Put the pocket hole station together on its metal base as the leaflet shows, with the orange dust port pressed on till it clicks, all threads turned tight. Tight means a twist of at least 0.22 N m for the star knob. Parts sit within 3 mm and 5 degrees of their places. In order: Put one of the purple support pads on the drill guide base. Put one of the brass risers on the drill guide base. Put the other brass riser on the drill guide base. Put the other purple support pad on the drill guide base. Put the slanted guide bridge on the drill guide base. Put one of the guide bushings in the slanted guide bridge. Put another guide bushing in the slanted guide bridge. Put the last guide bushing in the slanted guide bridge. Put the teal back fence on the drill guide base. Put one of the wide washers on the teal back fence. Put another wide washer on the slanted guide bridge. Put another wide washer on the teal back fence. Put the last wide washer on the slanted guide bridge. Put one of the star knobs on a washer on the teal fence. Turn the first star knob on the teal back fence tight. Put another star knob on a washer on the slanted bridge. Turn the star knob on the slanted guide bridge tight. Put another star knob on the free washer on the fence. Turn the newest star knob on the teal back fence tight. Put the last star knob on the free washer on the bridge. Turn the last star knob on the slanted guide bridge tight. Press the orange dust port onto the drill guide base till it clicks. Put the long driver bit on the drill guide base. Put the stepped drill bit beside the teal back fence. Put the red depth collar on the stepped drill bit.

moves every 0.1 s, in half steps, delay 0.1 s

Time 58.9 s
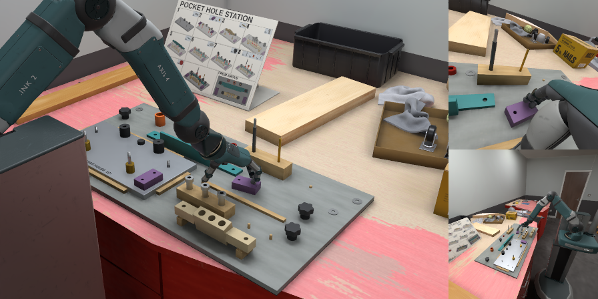C530 R506679533488594533598506519096t516488623i521606624m504606625e444557476

Rm500501501
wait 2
Rm499501500
hold
R497494503499500503500t499502501i500497501m499498500
R497482503m499497500
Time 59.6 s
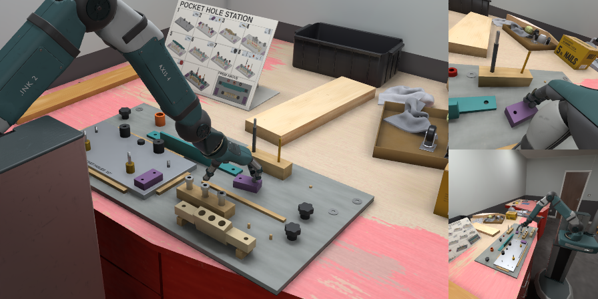C530 R506679534488594533598506520096t516488623i521606624m504606626e445558476

R499470503i500498501m500497500
R498466501
R500472500
R500486500
R501496502
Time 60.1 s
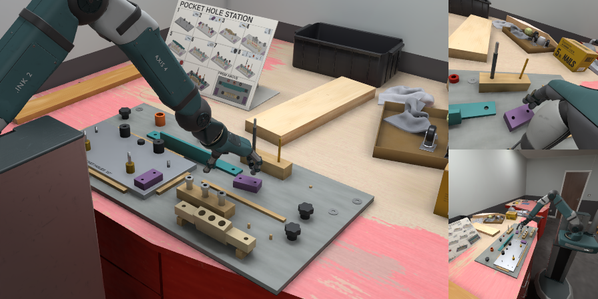C530 R506673534487594532598507519096t515490624i521603625m504604626e442554475

hold
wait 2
Rm501500500
Rt500499500i502502500m501501500
Rt500498499i502503499m502502500
hold
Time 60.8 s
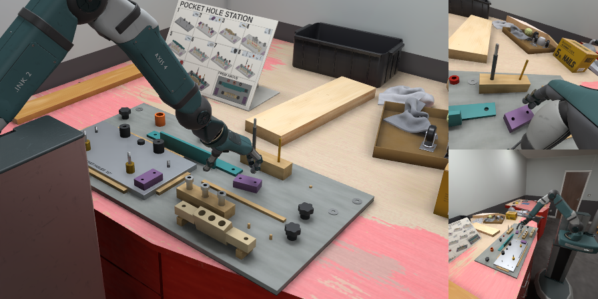C530 R506672535487594532598507519096t515489623i522603625m505604626e442554474

hold
Rm501501500
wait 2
R503500503494488494500t500515502i501485501m500488500
R508500506486476490500
R511500507481470488500i500487500m500489499
